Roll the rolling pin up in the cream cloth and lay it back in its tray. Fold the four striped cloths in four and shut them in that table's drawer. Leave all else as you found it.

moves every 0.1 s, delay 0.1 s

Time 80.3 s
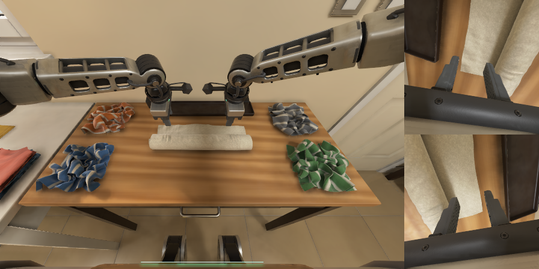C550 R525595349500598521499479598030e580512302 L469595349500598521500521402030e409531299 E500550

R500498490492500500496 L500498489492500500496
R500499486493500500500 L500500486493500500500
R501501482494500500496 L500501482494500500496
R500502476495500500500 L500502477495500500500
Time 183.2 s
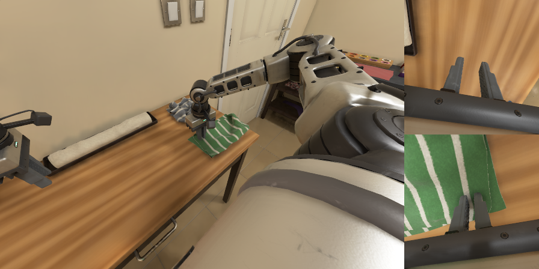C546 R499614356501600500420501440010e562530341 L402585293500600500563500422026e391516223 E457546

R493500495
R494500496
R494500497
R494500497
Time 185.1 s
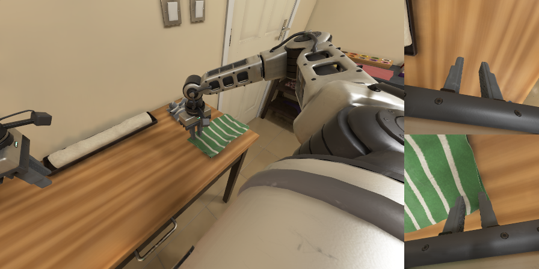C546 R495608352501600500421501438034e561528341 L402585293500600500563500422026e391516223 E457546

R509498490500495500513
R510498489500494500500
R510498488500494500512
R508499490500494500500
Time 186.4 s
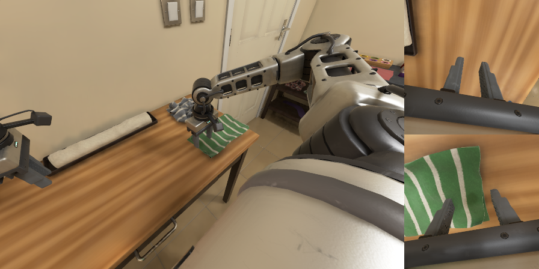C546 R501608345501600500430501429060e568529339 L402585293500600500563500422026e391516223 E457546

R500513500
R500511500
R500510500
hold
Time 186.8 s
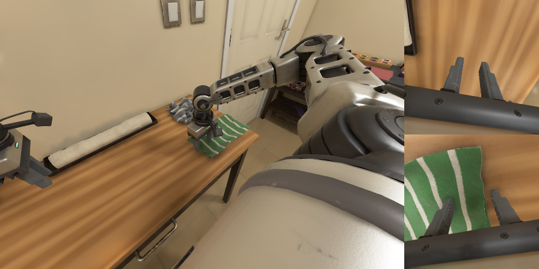C546 R501613345501600500430501429060e567529339 L402585293500600500563500422026e391516223 E457546

R500501500
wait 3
R500501500
R500503500
R500504500
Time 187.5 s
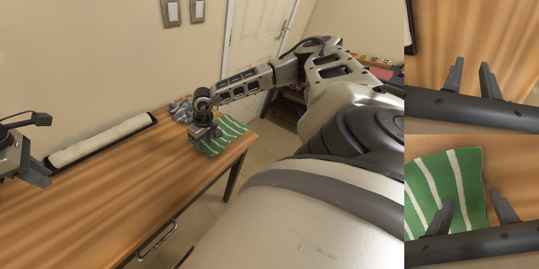C546 R501614345501600500430501429060e566530339 L402585293500600500563500422026e391516223 E457546

R500504500499500500494
R501504501
R502504501499500500488
R503504501
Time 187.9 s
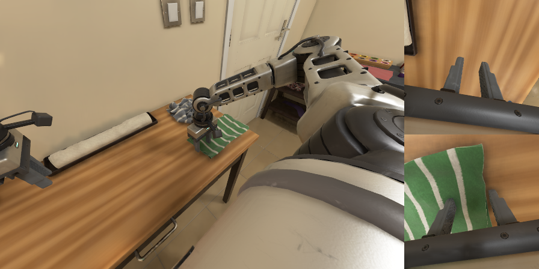C546 R501615345501600500430501429047e566530340 L402585293500600500563500422026e391516223 E457546

R503503501499500500493
R503503502
R503503502499500500493
R504504503
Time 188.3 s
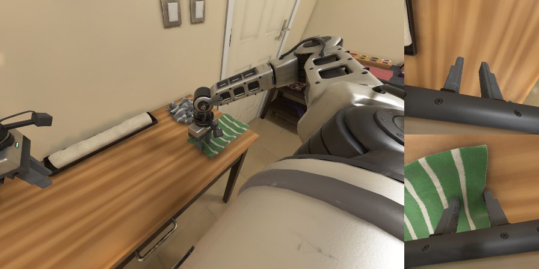C546 R502615346501600500430501429040e567530339 L402585293500600500563500422026e391516223 E457546

R503504502500500500494
R504503502
R503504502499500500493
R504504502
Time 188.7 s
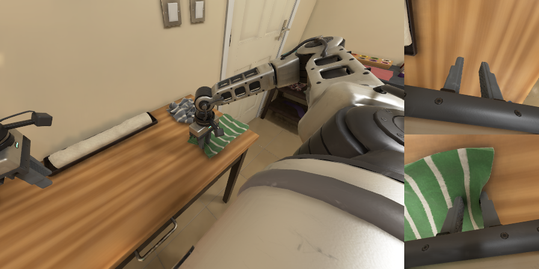C546 R503615347501600501430501429026e568530339 L402585293500600500563500422026e391516223 E457546

R503504502499500500494
R504504502
R504504502500500500494
R504503503
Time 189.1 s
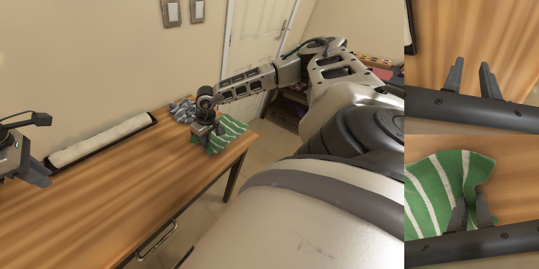C546 R504615348500600500430500429012e569530339 L402585293500600500563500422026e391516223 E457546

R504504503500500499494
R504504502499500499494
R504503502499500500494
R503504502500500500500
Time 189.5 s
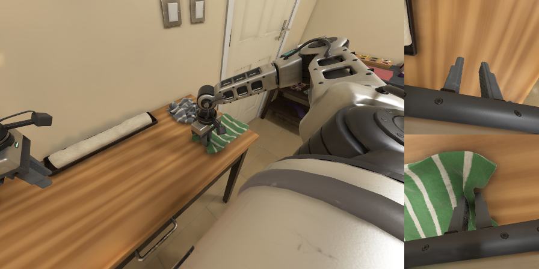C546 R504615349501600500430500428012e569530338 L402585293500600500563500422026e391516223 E457546

hold
hold
R502503500
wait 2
R500500499500500499500
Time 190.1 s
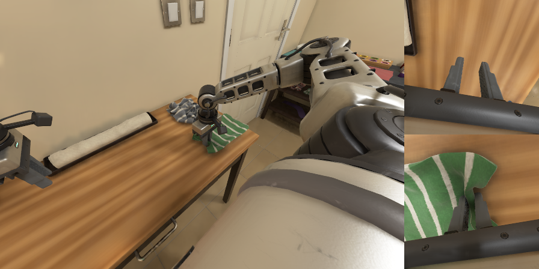C546 R505615349500600500430500428011e570530338 L402585293500600500563500422026e391516223 E457546

R499495498
R498491498501500498500
R497488497502500498500
R496487497502500498500
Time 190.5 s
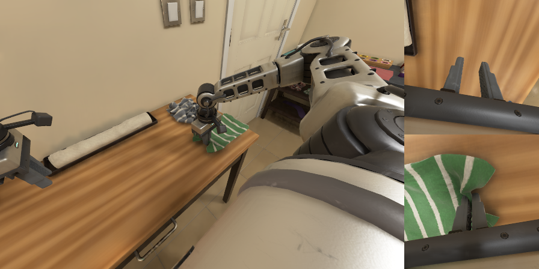C546 R505612348502600501430502429004e569530338 L402585293500600500563500422026e391516223 E457546

R496488497502500498500
R496489496502500498500
R495489495502500497500
R494489494503500497500
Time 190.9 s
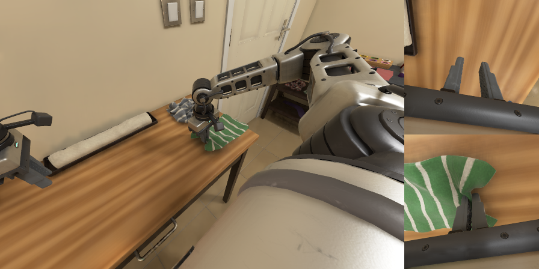C546 R503607347505600504430506429004e568528339 L402585293500600500563500422026e391516223 E457546

R493490493503500497500
R493490493503501496500
R493490492504501496500
R494491492504500496500
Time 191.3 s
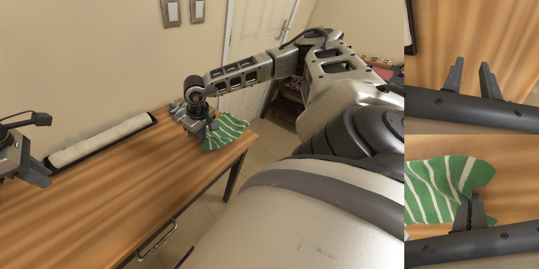C546 R500602344510599509430513430004e563526340 L402585293500600500563500422026e391516223 E457546

R494492493503500496500
R493492493503501497500
R494493494503501497500
R496494495502500497500
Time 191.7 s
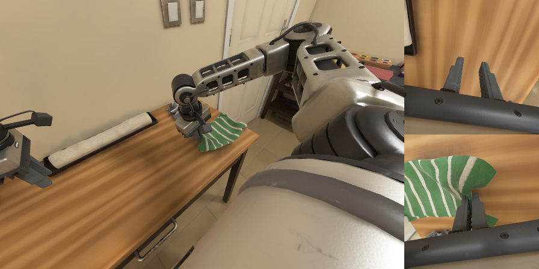C546 R497598340516598514431521431004e557524342 L402585293500600500563500422026e391516223 E457546

R497496496502500498500
hold
hold
R500500500
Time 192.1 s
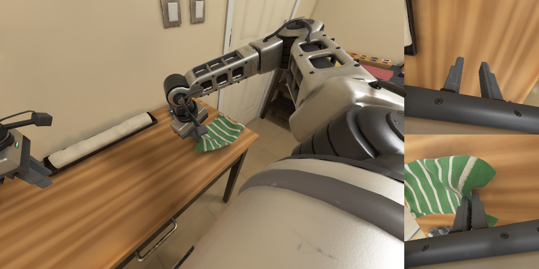C546 R496596339519597517431525432004e553523343 L402585293500600500563500422026e391516223 E457546

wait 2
R502497503499500501500
R505493505498500502500
R507490507497501503500
R508489509497501504500
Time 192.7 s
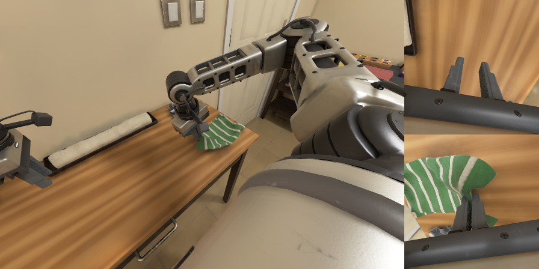C546 R497594340517597515431523432004e558523342 L402585293500600500563500422026e391516223 E457546

R509489510497501504500
R511489510496501504500
R511491511496501504500
R511495512497501504500
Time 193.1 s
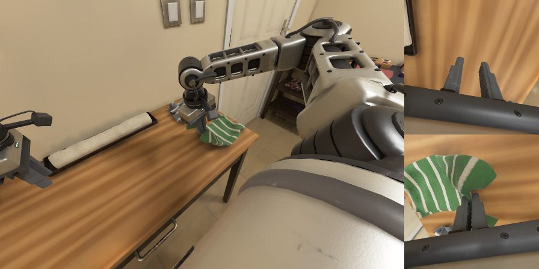C546 R501590345511599509428514432004e568523338 L402585293500600500563500422026e391516223 E457546

R511498512497502504500
R512500512496502504500
R513502513496501504500
R514504514496501504500
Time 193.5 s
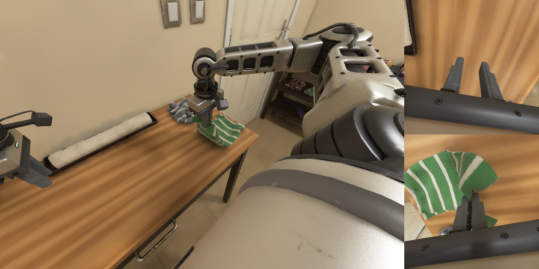C546 R506589349505600504426507433004e574525336 L402585293500600500563500422026e391516223 E457546

R515505515497501504500
R515505515497501504500
R514505515496502503500
R514505514497502503500
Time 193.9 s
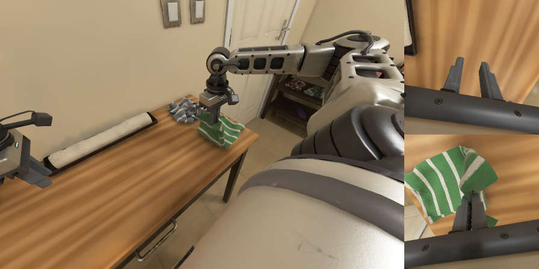C546 R512591356499600498425498434004e580528332 L402585293500600500563500422026e391516223 E457546

R513506513497501503500
R512507512497501503500
R511508511498501503500
R511510511498502503500
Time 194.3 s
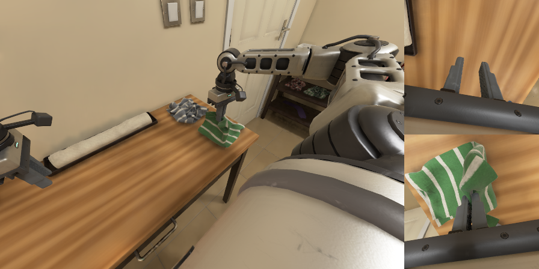C546 R518593362494600493424491436004e583529330 L402585293500600500563500422026e390516223 E457546

R511512510498502502500
R510514510498501502500
R510515510498501502500
R509515509498502502500
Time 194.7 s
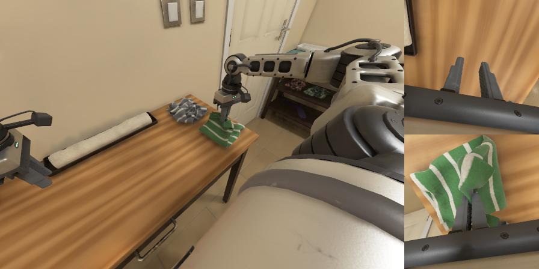C546 R523598366490599490423486438004e585530329 L402585293500600500563500422026e391516223 E457546

R508514508498502502500
R507513507498501501500
R506511506499501501500
R505508505
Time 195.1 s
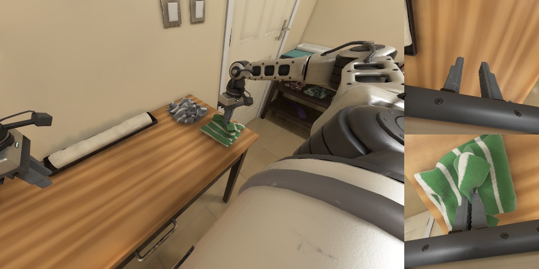C546 R527605370487598487422482440004e584531330 L402585293500600500563500422026e391516223 E457546

R503504503
hold
hold
R501501501500501499503
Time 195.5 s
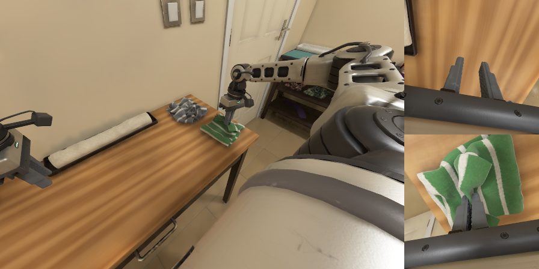C546 R528607371486598487422481441004e584531330 L402585293500600500563500422026e391516223 E457546

R502502502501501498505
R502503502502502498500
R502502502502502497509
R503502502502502497500
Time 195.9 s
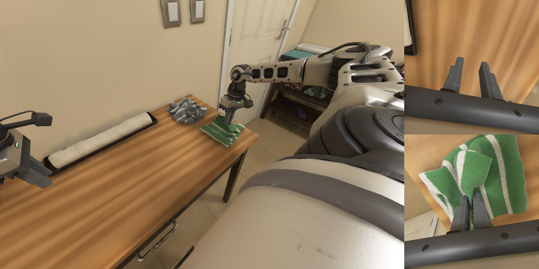C546 R529608372489599489420484443016e583531330 L402585293500600500563500422026e391516223 E457546

R503501503502502498508
R504501503501502498500
R504501504501502498508
R504501504501502499500
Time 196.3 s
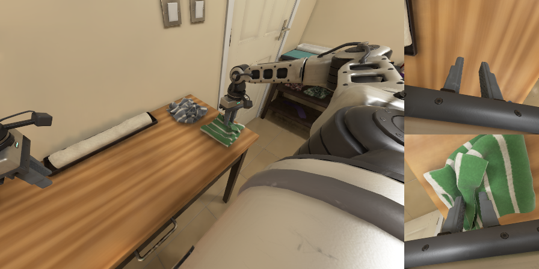C546 R530609374492599491417489445032e583531330 L402585293500600500563500422026e391516223 E457546

R504500504501502499500
R505500505502502498500
R506500506502502498500
R508500507501502498500
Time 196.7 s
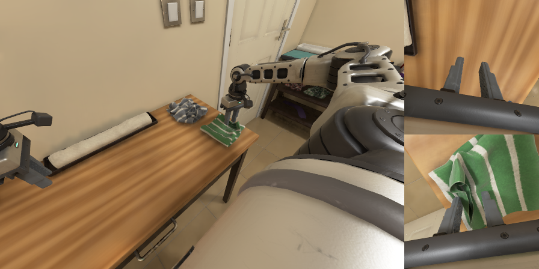C546 R532609376494600494416492447032e583531330 L402585293500600500563500422026e391516223 E457546

R509499507
R509499508501501499500
R509500509502502498500
R509500508
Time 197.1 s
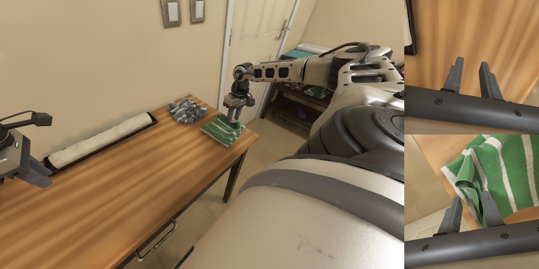C546 R536609379496600495414495449032e583531330 L402585293500600500563500422026e391516223 E457546

R509499508502501499500
R508499507502501498500
R507500506502502498500
R505500505501502498500
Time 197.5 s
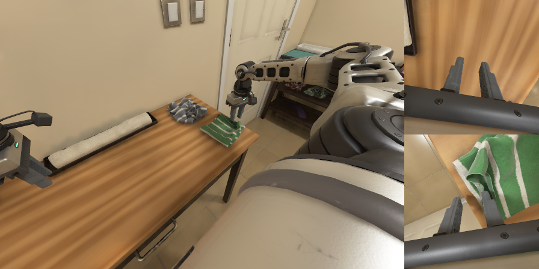C546 R540608383499600499413499451032e584531330 L402585293500600500563500422026e391516223 E457546

R504498504501502498500
R503495502502502498500
R502490501503503498500
R502484501503503498500
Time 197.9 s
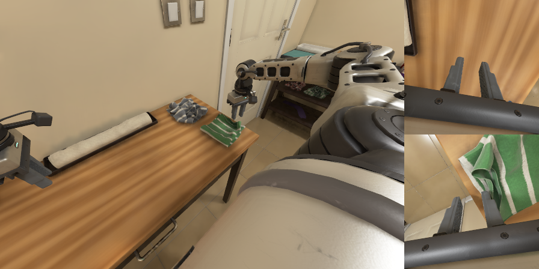C546 R542606384502600501411503454032e584531329 L402585293500600500563500422026e391516223 E457546

R502479501503504497500
R501477500503504497500
R501477500502503497500
R501480501502503498500
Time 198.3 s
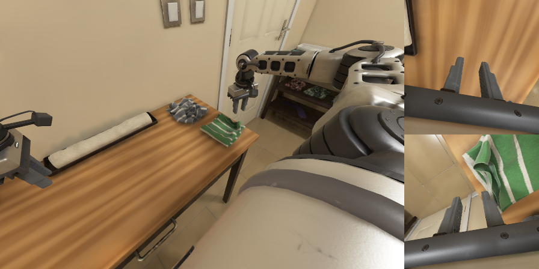C546 R542597384506600505409508459032e586531328 L402585293500600500563500422026e391516223 E457546

R500485501501502499500
R500492500500501499500
R500498500
hold
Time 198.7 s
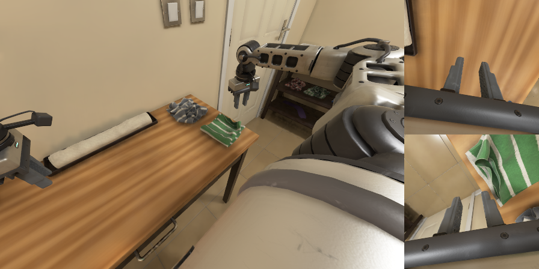C546 R543592384508599506408510461032e586530328 L402585293500600500563500422026e391516223 E457546

hold
R493501499500498500500
R485502499500496500500
R479502499500494500500
R476502499499492499500
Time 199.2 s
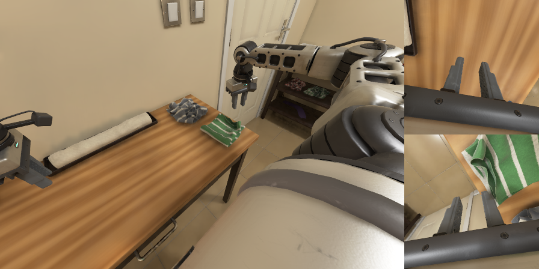C546 R539592384508599507410510459032e585530329 L402585293500600500563500422026e391516223 E457546

R472502499499491499500
R469503499499491499500
R467503499499490500500
R466502498499489500500
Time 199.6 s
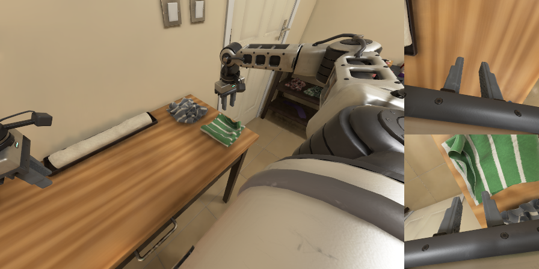C546 R527593384509599506416511447032e577529334 L402585293500600500563500422026e391516223 E457546

R465503498500489499500
R464503499500489499500
R464503499499489500500
R466503498499489500500
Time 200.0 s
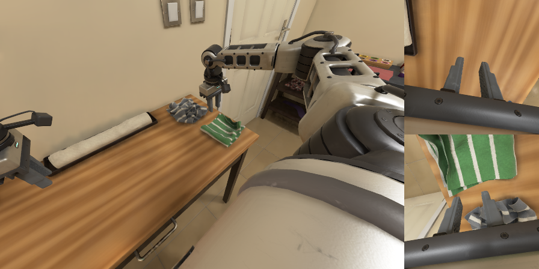C546 R512595383509599507426511433032e566529340 L402585293500600500563500422026e391516223 E457546

R468503498499490499500e473496507
R470502499499490499503
R472501499500491500500
R476502499500493500500
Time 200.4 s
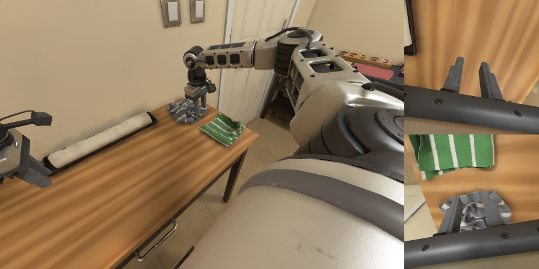C546 R496596382509599506439510421035e551527344 L402585293500600500563500422026e391516223 E457546

R481502499500494500500
R485502499499495500500
R492501500
R498500500
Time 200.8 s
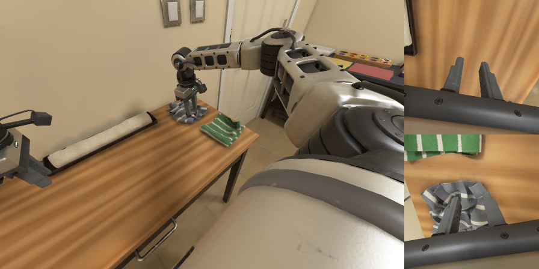C546 R488596382508599506446510416035e546528344 L402585293500600500563500422026e391516223 E457546

hold
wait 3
R500504501
R500508501500501500500
R500512501
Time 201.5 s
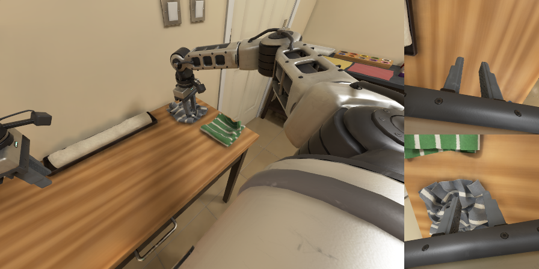C546 R487597382508599506446510416035e545528344 L402585293500600500563500422026e391516223 E457546

R501514501501501500500
R500516501501501500500
R500517501500502500500
R500517502
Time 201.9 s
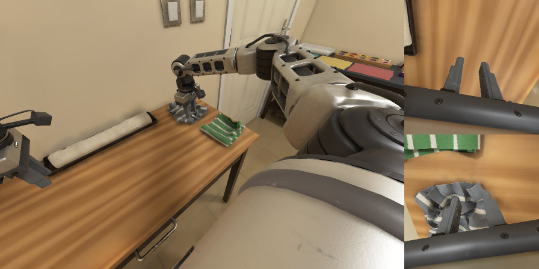C546 R488603382508599507445510417035e544531344 L402585293500600500563500422026e391516223 E457546

R500516502500501500500
R500515501500501500500
R500513501
R500509500500501500500
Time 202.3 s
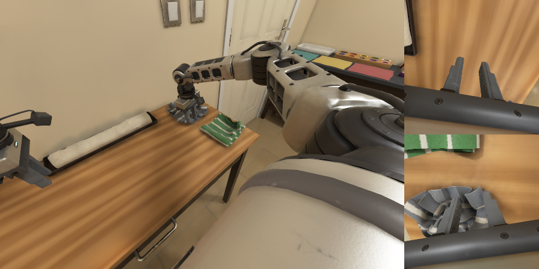C546 R488610383508599506443510418035e542534344 L402585293500600500563500422026e391516223 E457546

R500505501
R500503500
R500501500
hold
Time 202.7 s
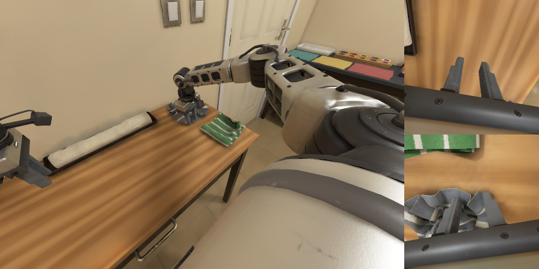C546 R488613383508599506442510419035e542535344 L402585293500600500563500422026e391516223 E457546

R500500500500500500494
hold
hold
hold
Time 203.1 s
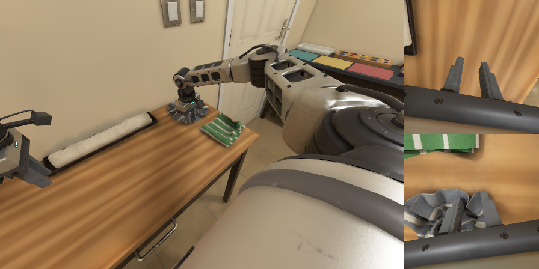C546 R488613383508599506442510419029e542535344 L402585293500600500563500422026e391516223 E457546

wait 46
R500500500500500500492
hold
hold
hold
R500500500500500500493
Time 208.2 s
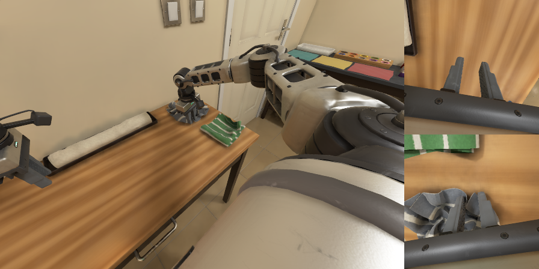C546 R488613383508599506442510419021e542535344 L402585293500600500563500422026e391516223 E457546

hold
hold
hold
R500500500500500500494
hold
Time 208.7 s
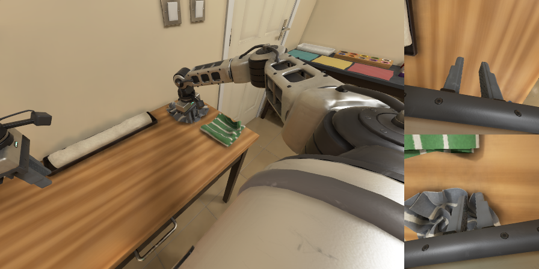C546 R488613383508599506442510419007e542535344 L402585293500600500563500422026e391516223 E457546

R500500500500500500495
hold
hold
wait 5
R500496500500501500500
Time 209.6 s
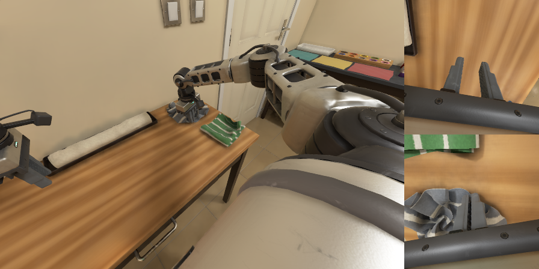C546 R488613383508599506442510419002e542535344 L402585293500600500563500422026e391516223 E457546

R499490500500502500500
R498485500500502501500
R498482500501503501500
R499481500500504500500
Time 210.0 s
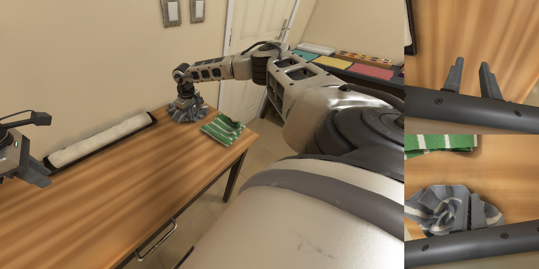C546 R487608383508599507440510421002e542534344 L402585293500600500563500422026e391516223 E457546

R499480500500503500500
R498480501500503500500
R498482500500503500500
R498486500500502500500
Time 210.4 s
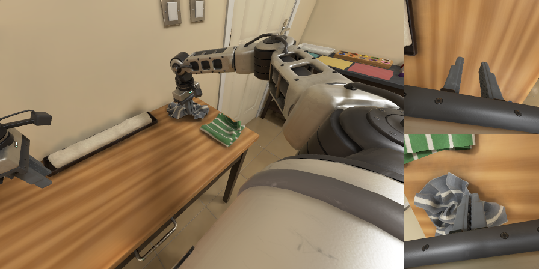C546 R486598383508599506436510424002e543529344 L402585293500600500563500422026e391516223 E457546

R499490500500502500500
R500494500
R500498500
hold
